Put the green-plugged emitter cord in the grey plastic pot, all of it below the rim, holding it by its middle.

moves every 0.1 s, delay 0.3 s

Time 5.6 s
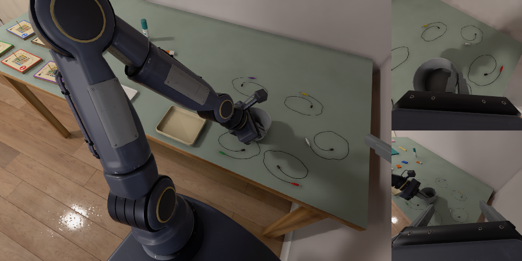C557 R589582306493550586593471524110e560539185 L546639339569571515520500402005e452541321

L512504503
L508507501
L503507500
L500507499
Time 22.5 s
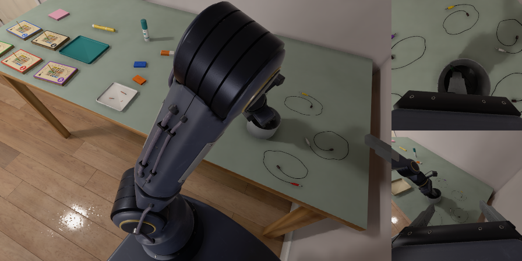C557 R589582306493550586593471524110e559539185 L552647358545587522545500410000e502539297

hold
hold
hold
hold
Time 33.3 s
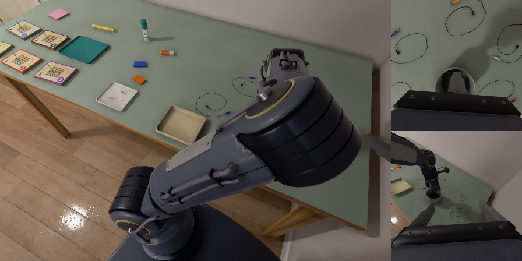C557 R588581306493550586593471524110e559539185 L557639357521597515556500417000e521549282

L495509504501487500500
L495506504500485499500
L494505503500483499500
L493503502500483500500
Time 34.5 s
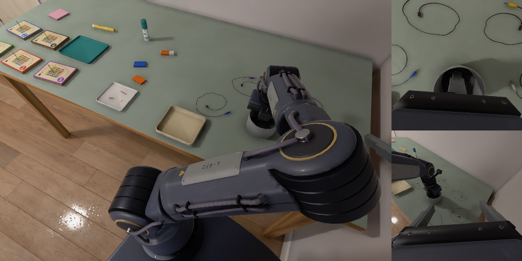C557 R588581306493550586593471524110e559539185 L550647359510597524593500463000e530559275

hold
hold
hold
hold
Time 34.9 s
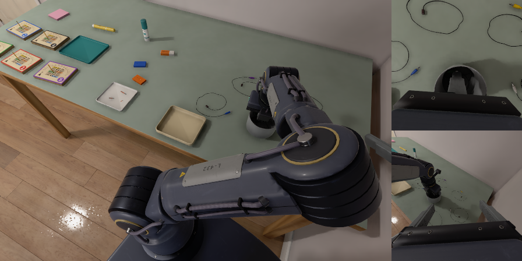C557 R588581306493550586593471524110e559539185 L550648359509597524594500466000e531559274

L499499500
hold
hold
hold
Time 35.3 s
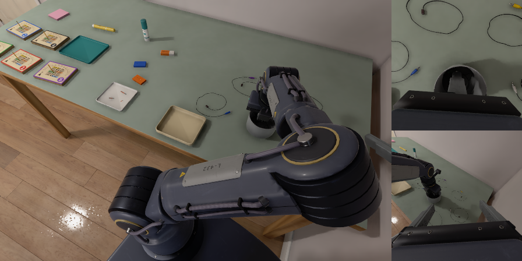C557 R588581306493550586593471524110e559539185 L550648359509597524594500465000e531559274

hold
hold
hold
hold
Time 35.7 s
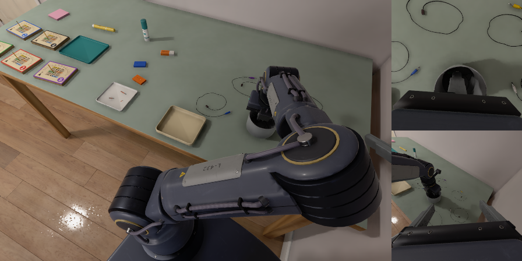C557 R588581306493550586593471524110e559539185 L550648359509597524594500465000e531559274

hold
hold
hold
hold
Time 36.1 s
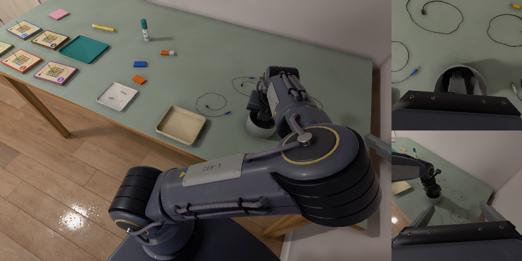C557 R588581306493550586593471524110e559539185 L550648359509597524594500465000e531559274

hold
hold
hold
hold
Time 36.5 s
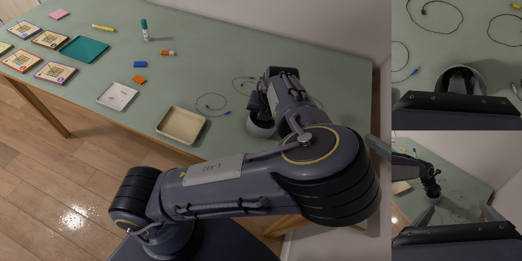C557 R588581306493550586593471524110e559539185 L550648359509597524594500465000e531559274

hold
hold
hold
hold
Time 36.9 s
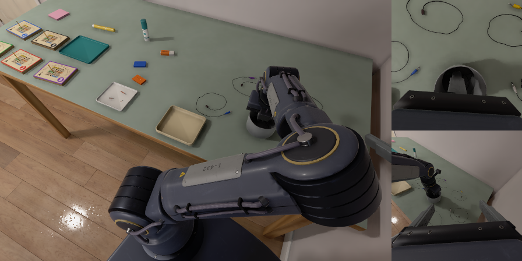C557 R588581306493550586593471524110e559539185 L550648359509597524594500465000e531559274

hold
hold
hold
hold
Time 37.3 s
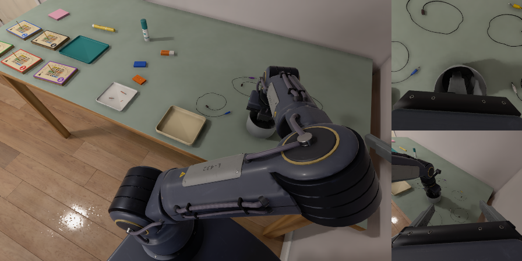C557 R588581306493550586593471524110e559539185 L550648359509597524594500465000e531559274

hold
hold
hold
hold
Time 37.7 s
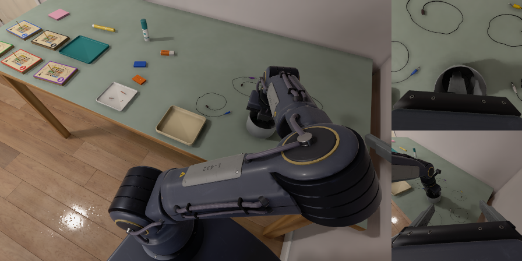C557 R588581306493550586593471524110e559539185 L550648359509597524594500465000e531559274

hold
hold
hold
hold
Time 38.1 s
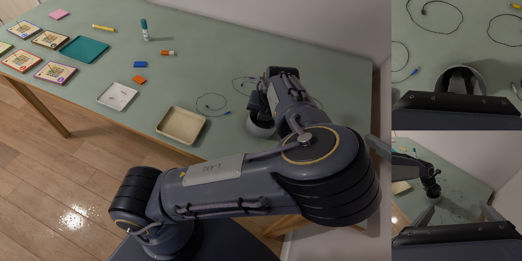C557 R588581306493550586593471524110e559539185 L550648359509597524594500465000e531559274

L499492498501502499518
L499483496503506499500
L498471494505511498500
L496464493506514497500e471474487
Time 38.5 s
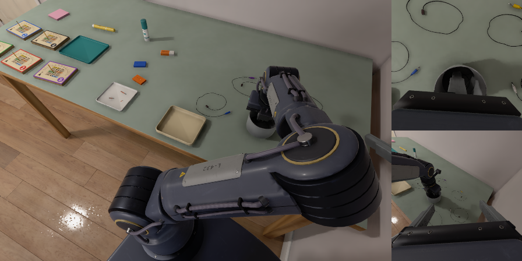C557 R588581306493550586593471524110e559539185 L550647359509597524594500465000e531559274

L495465493507515494500
L494471494507516493500
L492475495507516493500
L490476495507516492500
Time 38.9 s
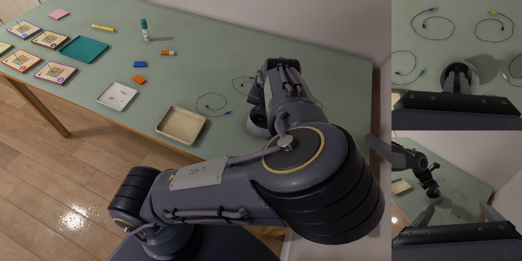C557 R588581306493550586593471524110e559539185 L549635357517594529587500450018e523552270

L486477495506515492500
L483480495506515492500
L481483495507515492500
L479485495507515492500
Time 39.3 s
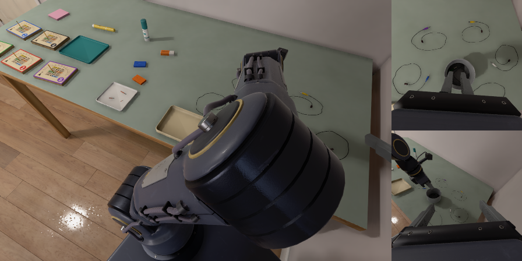C557 R589581306493550586593471524110e559539186 L546625354535588533573497432018e506540268

L478486496507515493500
L477487496507515493500
L479489497506514493500
L482491497505512494500
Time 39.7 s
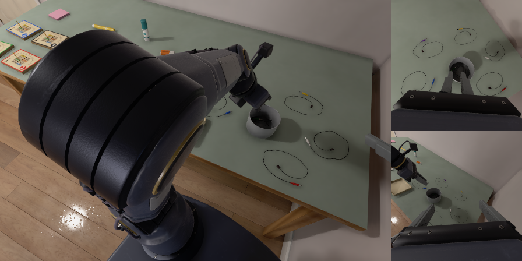C557 R589581306493550586593471524110e559539186 L538618352551580531556497417018e482531273

L487494497503508496500
L493496498502505498500
L496498499
hold
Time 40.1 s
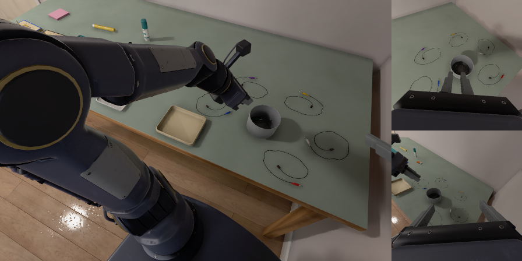C557 R589581306493550586593471524110e560539185 L530613351564572527539500408018e459530279

L499500499500500500500
L500500500
hold
L500499500
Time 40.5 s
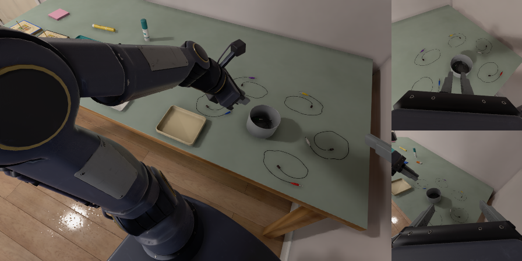C557 R589581306493550586593471524110e560539185 L529613351566571526536500407018e456530278

hold
hold
hold
hold
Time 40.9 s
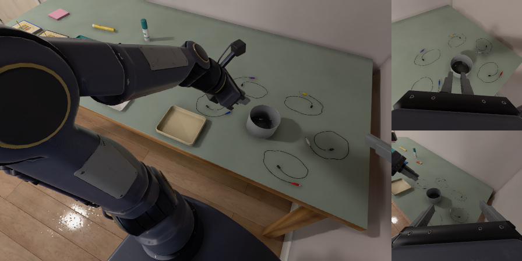C557 R589581306493550586593471524110e560539185 L529613351566571526536500407018e456530279

hold
hold
hold
hold
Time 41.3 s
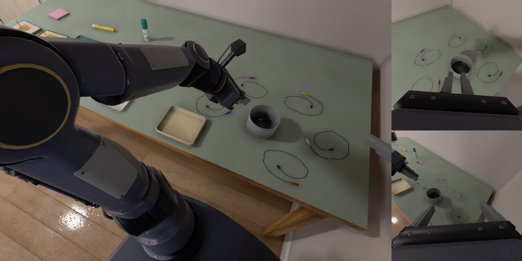C557 R589581306493550586593471524110e560539185 L529613351566571526536500407018e456530279

hold
hold
hold
hold
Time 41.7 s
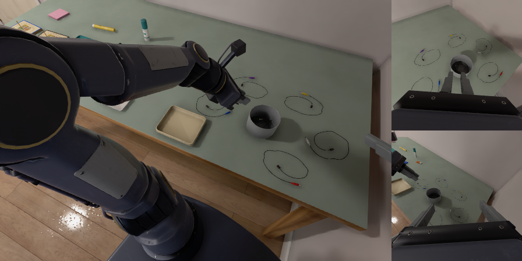C557 R589581306493550586593471524110e560539185 L529613351566571526536500407018e456530279

done
